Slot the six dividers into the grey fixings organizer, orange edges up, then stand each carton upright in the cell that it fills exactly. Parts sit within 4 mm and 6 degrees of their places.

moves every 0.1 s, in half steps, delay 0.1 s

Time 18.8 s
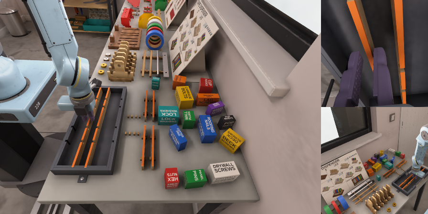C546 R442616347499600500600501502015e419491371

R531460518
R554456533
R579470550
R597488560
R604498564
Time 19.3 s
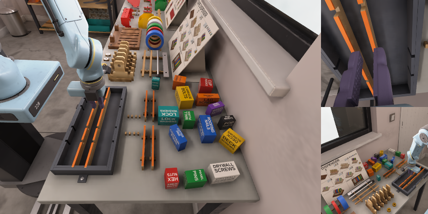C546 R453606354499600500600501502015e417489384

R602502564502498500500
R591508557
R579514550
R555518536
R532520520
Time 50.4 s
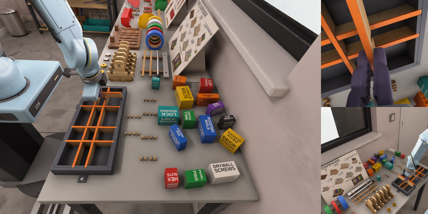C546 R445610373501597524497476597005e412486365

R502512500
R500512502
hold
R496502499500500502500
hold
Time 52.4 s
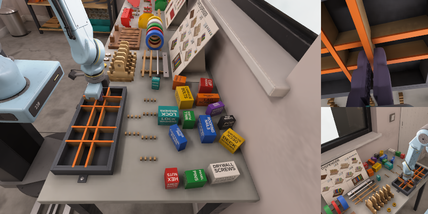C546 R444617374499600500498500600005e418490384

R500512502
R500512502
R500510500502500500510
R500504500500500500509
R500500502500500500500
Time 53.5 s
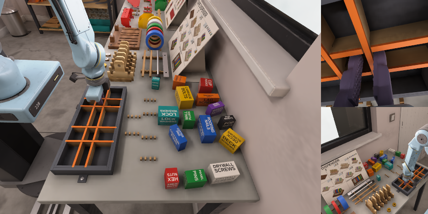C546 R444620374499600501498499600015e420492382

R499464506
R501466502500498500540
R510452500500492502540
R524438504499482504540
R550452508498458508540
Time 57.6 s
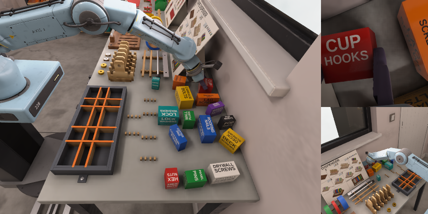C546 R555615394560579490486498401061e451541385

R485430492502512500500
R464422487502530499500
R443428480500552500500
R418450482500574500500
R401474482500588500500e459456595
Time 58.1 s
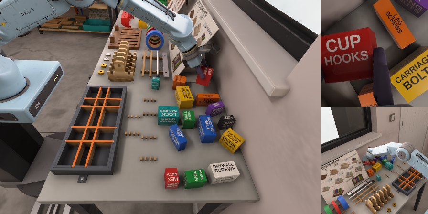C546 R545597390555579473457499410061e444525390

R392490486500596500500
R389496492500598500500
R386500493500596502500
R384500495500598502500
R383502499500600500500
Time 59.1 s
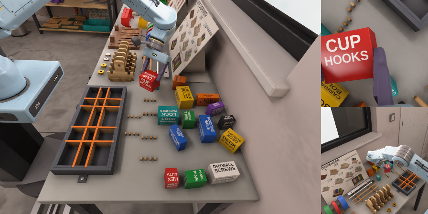C546 R484595387461579453424500565061e433516413

R396506512500594502500e484470490
R405514512500588502500e484472488
R426528509500570502500
R449540506500548502500
R474538504500526502500
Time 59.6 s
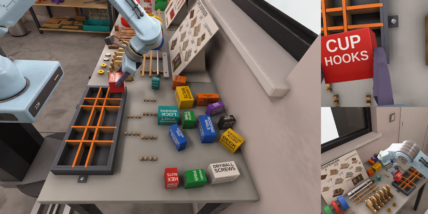C546 R459599389438579494490500600061e429509410

R491524502500510500500
R498508500
hold
hold
R500502500
R500508500
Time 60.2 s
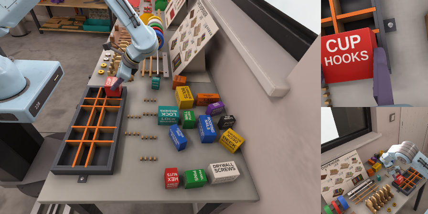C546 R457604389438578499498500600061e430510410

R500510500
R500510500
R500510500
R500510500
R500510500
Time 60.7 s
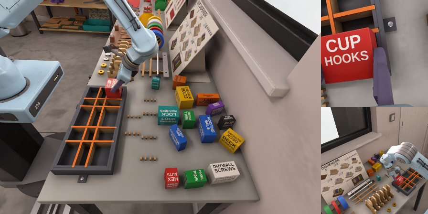C546 R457606389438578498498500600061e431512410

R500510500
R500510500
R500510500
R500510500
R500510500
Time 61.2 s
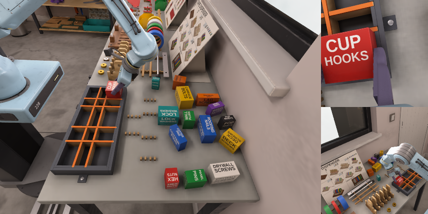C546 R457610389438578499498500600061e432514411

R500508500
R500508500
R500510500
R500510500
R500510500498500500510
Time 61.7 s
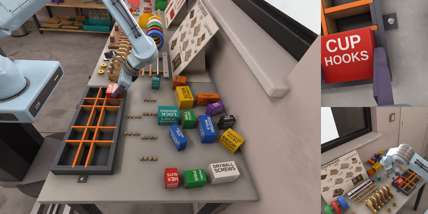C546 R457612389438578499498500600061e433516411

R500506500498500500507
hold
hold
hold
hold
R500482502
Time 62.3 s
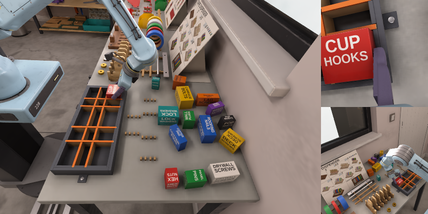C546 R457614389438579498498501600068e434517411

R501464506e485480503
R505462505500502500500e487480501
R513468505500508500500e493486494
R535468506500526498500e504496482
R561468513501544496500e516510475
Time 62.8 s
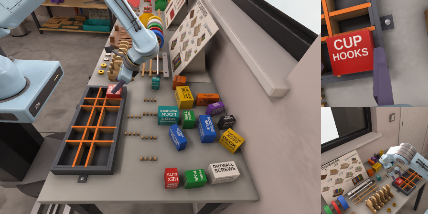C546 R458606390438579499500501600068e431513411

R588480517499560494500
R606496521498572493500
R618502522498582493500
R624502524498586493500
R628502523496586493500e532564493
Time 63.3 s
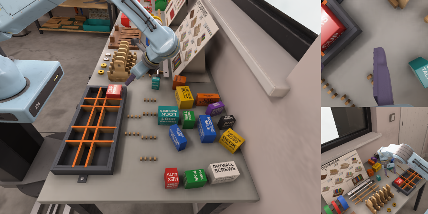C546 R482602396452582531556502583068e439521404

R626502522495584495500
R622502521495582495500
R618502516493580496500
R610510514492574498500
R602518512495568497500
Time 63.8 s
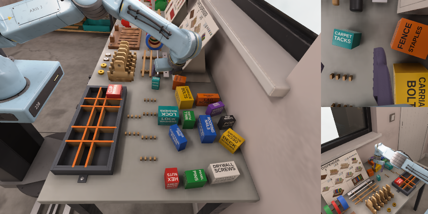C546 R516602402489587549598502519068e447538402

R574522508497550497500
R546522507499532498500
R522516503499516498500
hold
hold
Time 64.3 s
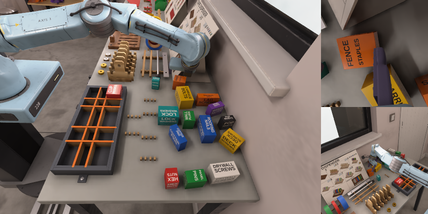C546 R533607405509589545598501479068e450550400

hold
R502510499500502500500
R503518497
R503530497500502500500e503524503
R500534498
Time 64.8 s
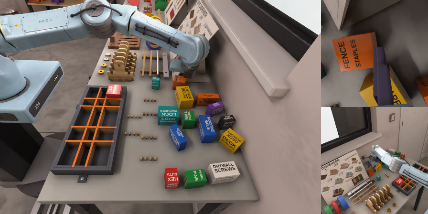C546 R534609404509589545598501478068e451551400

R498532500
R498520501500500500472
R498512501
hold
hold
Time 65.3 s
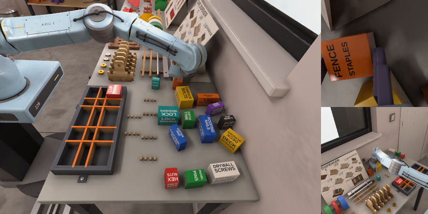C546 R534616404510589545597501477055e451555401

R500498500
R500490500
R500476500
R500450500
R499430498
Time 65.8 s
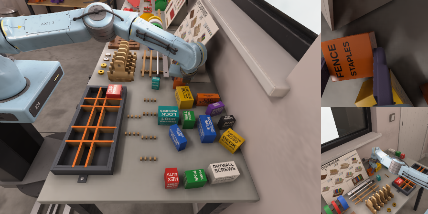C546 R534614404510589545597501477054e451554401

R488422489
R477428476500498500500
R457452457500496500500
R439478436500494500500e481444512
R424492422500492500500e480446506
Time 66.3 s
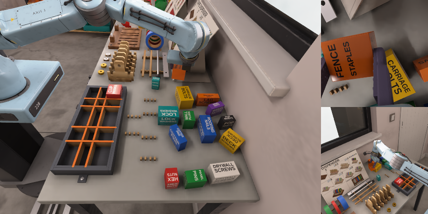C546 R528596399510589545598500479054e447539402

R417498416500490502500e481446491
R412500411501490502500e483446477
R411500409500492502500e487450470
R411500409500492502500
R412500411500490502500
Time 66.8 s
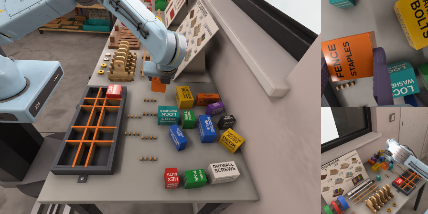C546 R506595375506588547599500487054e442525400

R414502412500490502500
R414500412500492502500
R415500410500492502500e490472446
R415502410500490502500e491478442
R418506414500490500500e490482440
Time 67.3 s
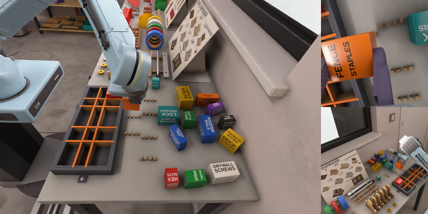C546 R483595351502588547600501495054e439514386

R421512419500492500500
R437528436500494502500
R459544455500496502500
R478538478
R492522492
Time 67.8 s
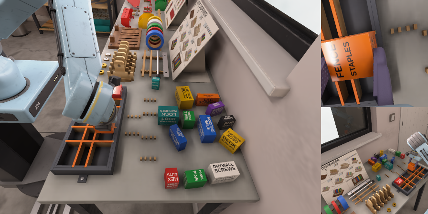C546 R465601332498588547600501502054e439513372

R498508500
R500504500
hold
hold
hold
R500504500
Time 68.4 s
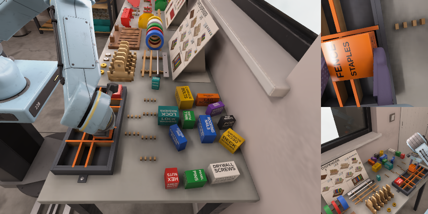C546 R464605331498588547600501502054e440515371

R502508500
R502510500
R500510500
R498510500
R500510500
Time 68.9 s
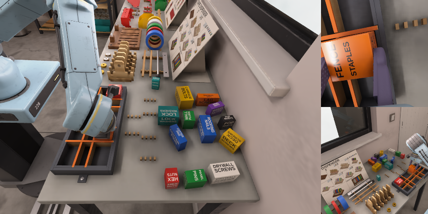C546 R464607331498588547600501502054e441516370

R500510500
R500510500
R500510500
R500510498
R500508498
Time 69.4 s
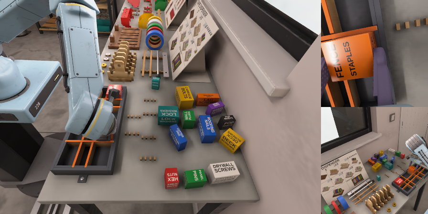C546 R464610331498588547600501502054e442518370

R500508500
R500510500
R500510500
R500510500
R498510500500500500510e507512504
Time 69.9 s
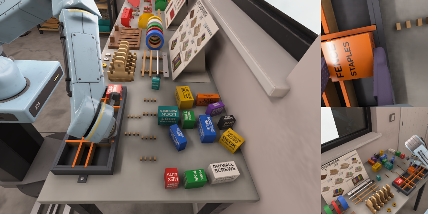C546 R464613331498588547600501502054e443520369

R498506500500500500507
R500502500
hold
hold
hold
R504482501
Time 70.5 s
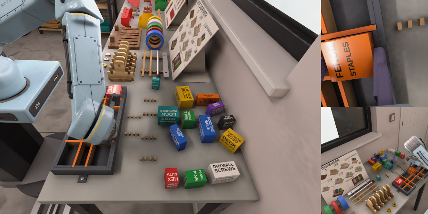C546 R464614331498588547600501502061e444522370

R506464501
R506462501500496500500
R511470505498492500500
R530472513494480501500
R550470522490464500500
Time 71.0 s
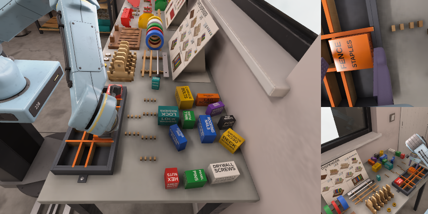C546 R467606332496589546600501507061e441517371

R577482531484446496500
R594494537479432493500
R603502541480428489500e520538538
R603502541480428487500
R603502541483428486500
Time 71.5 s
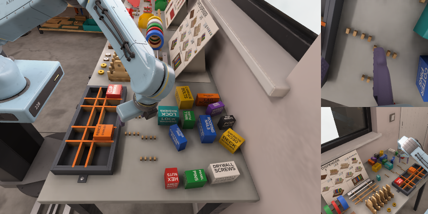C546 R490603341482595524580501560061e443521379

R605502542486428482500
R610502541489426479500
R609504543491426477500
R598512538493436480500
R583520532496446483500
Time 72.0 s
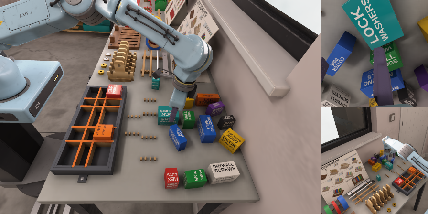C546 R519603354491600502522500597061e449534381

R558524522499462485500
R533522510500480492500
R514512503501492496500
R506506501
R500500500500500498500
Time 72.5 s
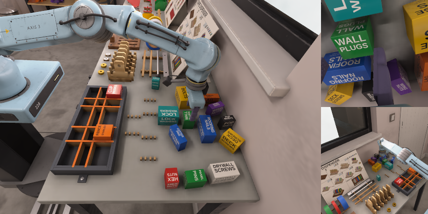C546 R530608358499600499497500600061e452546378

hold
hold
R499508496
R499518496500498500500
R499532496
